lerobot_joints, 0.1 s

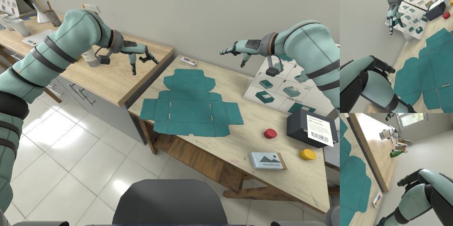R joints 52 66 -23 100 99 -62 -17, 600 -250 214, 51 4 -86, 43 86 29, 60, tips 13 -11 103, 13 88 104, 5 37 62. L joints 70 53 -40 95 114 -73 4, 555 92 208, 9 -20 -98, -39 89 -22, 60, tips 13 11 103, 13 -88 104, 5 -37 62. Torso joints 231. Base. Head 0 48. Camera 144 -1 503, 56 0 -83, 0 -100 0
{"right_j1.pos": 51.7, "right_j2.pos": 65.6, "right_j3.pos": -22.6, "right_j4.pos": 99.9, "right_j5.pos": 99.0, "right_j6.pos": -61.5, "right_j7.pos": -16.8, "right_grip.pos": 75, "right_thumb_x.pos": 12.7, "right_thumb_y.pos": -10.5, "right_thumb_z.pos": 103.2, "right_index_x.pos": 12.9, "right_index_y.pos": 87.5, "right_index_z.pos": 104.4, "right_middle_x.pos": 5.0, "right_middle_y.pos": 37.0, "right_middle_z.pos": 62.3, "left_j1.pos": 70.3, "left_j2.pos": 53.1, "left_j3.pos": -39.6, "left_j4.pos": 95.0, "left_j5.pos": 113.7, "left_j6.pos": -73.2, "left_j7.pos": 3.6, "left_grip.pos": 75, "left_thumb_x.pos": 12.8, "left_thumb_y.pos": 10.5, "left_thumb_z.pos": 103.2, "left_index_x.pos": 12.9, "left_index_y.pos": -87.6, "left_index_z.pos": 104.3, "left_middle_x.pos": 5.3, "left_middle_y.pos": -36.9, "left_middle_z.pos": 62.3, "t1.pos": 230.8, "forward.pos": 0.0, "left.pos": 0.0, "turn_left.pos": 0.0, "pan.pos": 0.1, "tilt.pos": 47.9}

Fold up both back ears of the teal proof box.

{"right_j1.pos": 50.2, "right_j2.pos": 67.8, "right_j3.pos": -20.1, "right_j4.pos": 97.7, "right_j5.pos": 112.4, "right_j6.pos": -70.7, "right_j7.pos": -13.0, "right_grip.pos": 75, "right_thumb_x.pos": 12.6, "right_thumb_y.pos": -10.3, "right_thumb_z.pos": 103.3, "right_index_x.pos": 13.2, "right_index_y.pos": 89.0, "right_index_z.pos": 104.2, "right_middle_x.pos": 5.0, "right_middle_y.pos": 37.0, "right_middle_z.pos": 62.2, "left_j1.pos": 70.3, "left_j2.pos": 53.1, "left_j3.pos": -39.6, "left_j4.pos": 95.0, "left_j5.pos": 113.7, "left_j6.pos": -73.2, "left_j7.pos": 3.6, "left_grip.pos": 75, "left_thumb_x.pos": 12.7, "left_thumb_y.pos": 10.3, "left_thumb_z.pos": 103.3, "left_index_x.pos": 13.2, "left_index_y.pos": -89.0, "left_index_z.pos": 104.2, "left_middle_x.pos": 5.3, "left_middle_y.pos": -36.9, "left_middle_z.pos": 62.2, "t1.pos": 230.5, "forward.pos": 0.0, "left.pos": 0.0, "turn_left.pos": 0.0, "pan.pos": 0.1, "tilt.pos": 47.9}
